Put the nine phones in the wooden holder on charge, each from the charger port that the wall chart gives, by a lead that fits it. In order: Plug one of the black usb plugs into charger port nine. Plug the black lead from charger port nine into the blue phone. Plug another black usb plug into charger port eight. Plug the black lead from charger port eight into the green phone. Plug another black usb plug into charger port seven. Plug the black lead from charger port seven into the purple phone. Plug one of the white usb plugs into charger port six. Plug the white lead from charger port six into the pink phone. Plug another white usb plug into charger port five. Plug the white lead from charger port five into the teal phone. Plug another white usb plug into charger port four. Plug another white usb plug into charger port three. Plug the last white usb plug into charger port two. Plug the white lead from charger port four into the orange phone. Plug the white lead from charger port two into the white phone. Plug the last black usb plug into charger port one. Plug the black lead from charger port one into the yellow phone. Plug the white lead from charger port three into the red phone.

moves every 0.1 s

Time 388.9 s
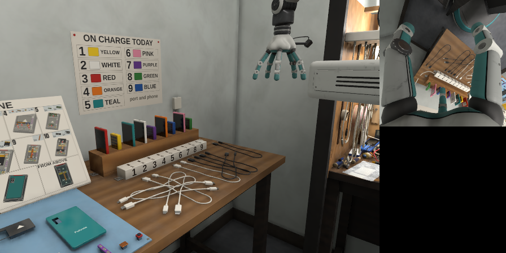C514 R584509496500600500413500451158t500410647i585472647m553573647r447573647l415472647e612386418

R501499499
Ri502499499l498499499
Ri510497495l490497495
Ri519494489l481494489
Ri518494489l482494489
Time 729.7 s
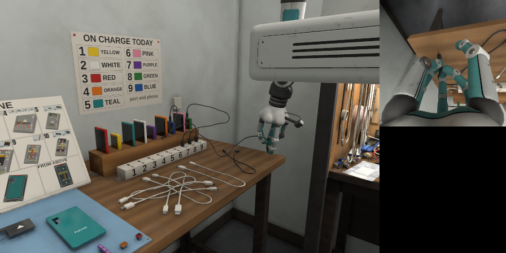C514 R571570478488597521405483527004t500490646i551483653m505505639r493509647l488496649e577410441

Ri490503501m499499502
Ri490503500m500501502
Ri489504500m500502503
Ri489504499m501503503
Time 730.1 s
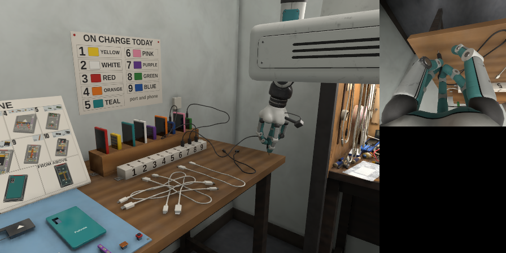C514 R571570478488597521405483527004t500489646i539487653m505505642r493510647l488496649e577410441

Ri503499498m501503503
Ri487504497m501503503
Ri490503499m501503503
Rt500499500i493502501
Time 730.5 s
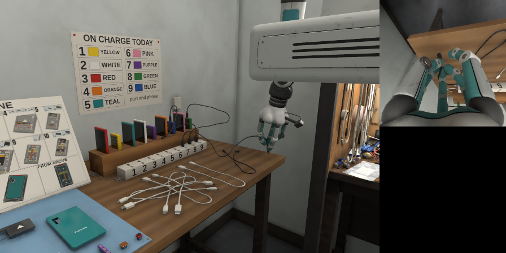C514 R571570478488597521405483527007t500489646i529490651m507509646r493510647l488496649e577410441

Ri492503500
Ri490503498
Ri489504497
Ri489504497
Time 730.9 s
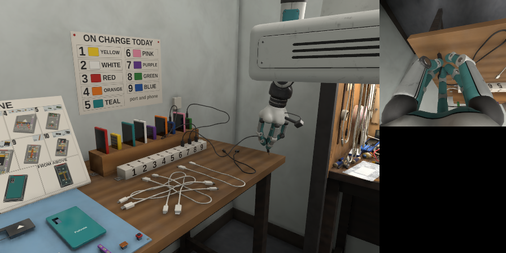C514 R571570478488597521405483527008t500489646i520493650m508509647r493510647l489496648e577410441

Ri490504497
Ri491503497
hold
hold
Rt500520488i487504492m492489492r508489492l511504493
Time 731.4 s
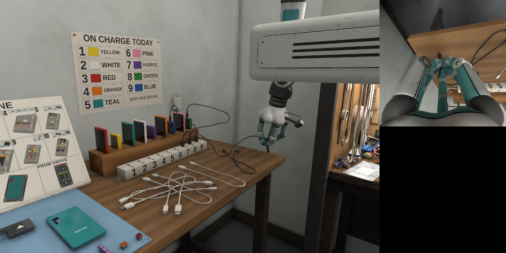C514 R571570478488597521405483527008t500489646i512496648m507510647r493510647l489496648e577410441

Ri487504492l512505493
Ri487504492m492489492r508489492l512504493
Ri487504492m492489491r508489491l512503493
hold
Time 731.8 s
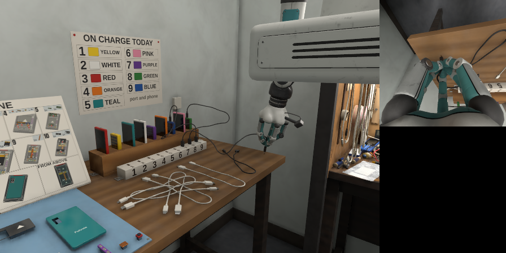C514 R571570478488597521405483527001t500494644i510498646m505508645r494509646l490498647e577410441

hold
Rm493489491
Ri486503492
hold
hold
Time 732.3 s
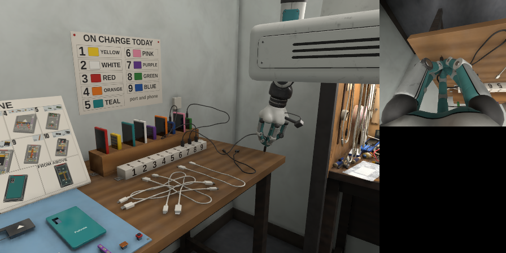C514 R571570478488597521405483527001t500494644i510498646m505508644r494509646l490498647e577410441

Ri506497501
Rl514503492
hold
Ri506497500m492490491
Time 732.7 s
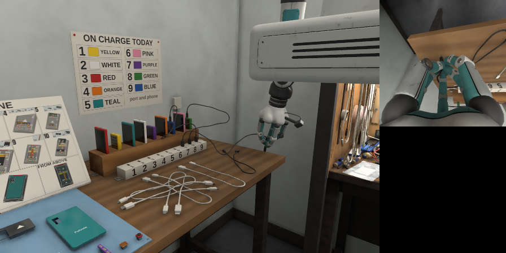C514 R571570478488597521405483527000t500495644i516495647m505506643r494509646l490499647e577410441

Ri506498500
Ri506498500
Ri506498500
Ri506498499
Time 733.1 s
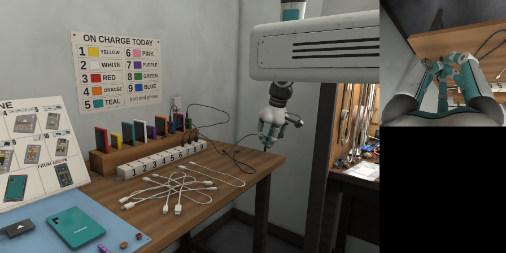C514 R571570478488597521405483527000t500495644i522493647m505506643r494509646l490499647e577410441

Ri506498499
Ri506498499
Ri507498500
Ri508497500
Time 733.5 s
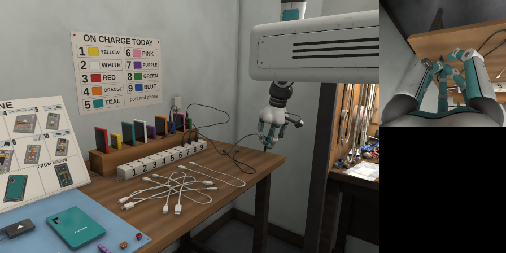C514 R571570478488597521405483527000t500495644i529491646m505506643r494509646l490499647e577410441

R500498499500499500500i509497500
R497488498502489499500i509497500
R493477496505478499500i510497501
R491469494507471499500i511497501
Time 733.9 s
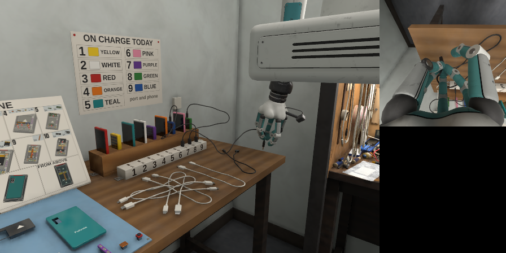C514 R569563478485596523402483505000t500495644i540487647m505506643r494509646l490499647e577406438

R491467493508468498500i510497500
R490466494509467498500
R489466494509466498500
R489466495509466497500i502499500
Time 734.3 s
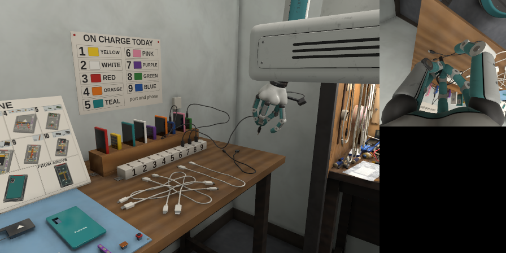C514 R564549476476594525411490456000t500495644i548485646m505506643r494509646l490499647e577395428

R488468495510467497500
R486470495510467497500
R484472495509467496500
R481474496509467496500
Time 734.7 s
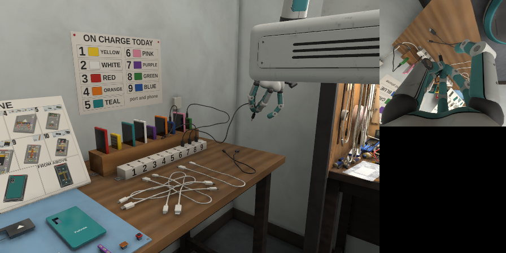C514 R557536474469592525443503418000t500495644i548484647m505506643r494510646l490499647e575386418

R479477495509467496500
R478479495509467496500r508489492
R478480496509467496500
R478481497509467496500
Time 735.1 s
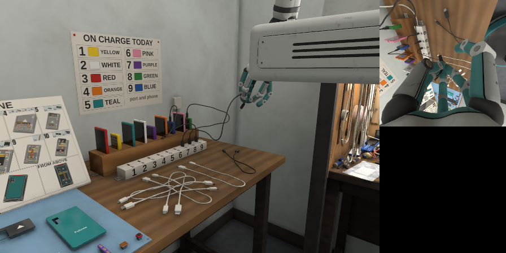C514 R547527472464591521489518402000t500495644i548484647m505506643r494510646l490499647e572382411

R478481497509467495500
R477481496509467495500
R477481497509467495500
R478482497509467495500
